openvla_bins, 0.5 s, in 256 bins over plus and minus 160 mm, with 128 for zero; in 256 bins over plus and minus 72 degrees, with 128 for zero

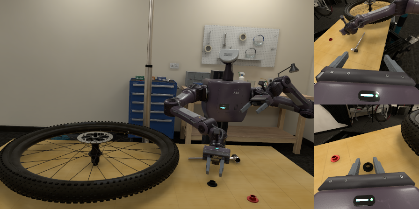R 227 268 967, -28 56 -78, -96 -11 27, 39. L 511 34 1333, -77 58 -27, -35 -2 94, 110. Camera 491, 5 -98 -20

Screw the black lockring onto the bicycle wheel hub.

125 146 126 126 148 132 85 128 128 128 128 128 128 255
